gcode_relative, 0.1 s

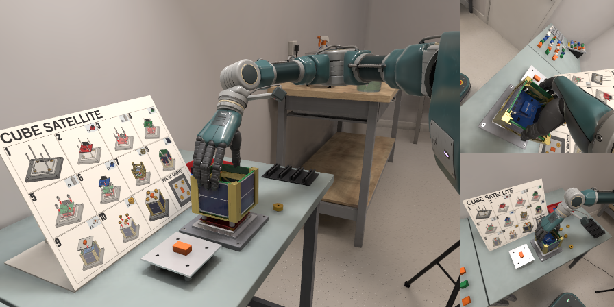R 486 -93 127, 1 -1 -100, 20 98 0, 96, tips 16 -13 123, 21 99 125, 5 99 126, -12 99 122, -27 94 107. Base. Camera 269 620 420, 26 -91 -31, -96 -27 -1

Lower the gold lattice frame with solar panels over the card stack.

G91 G1 X0.0 Y-0.4 Z-2.5 A0.0 B0.0 C0.0 S81.6
